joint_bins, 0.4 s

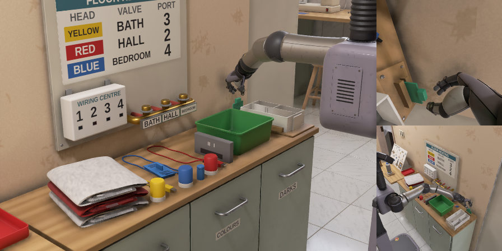R joints 94 -7 -60 57 -83 18 103, 675 -410 93, 7 -56 -83, 100 -1 9, 26, tips 12 20 105, 20 58 105, 5 58 105, -8 34 55. Torso joints 712. Base. Camera -411 1186 619, 61 -73 -32, -77 -64 -1

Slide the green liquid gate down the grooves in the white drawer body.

125 128 124 125 118 128 137 81 128 128 128 128 128 128 128 128 128 128 128 128 128 128 128 128
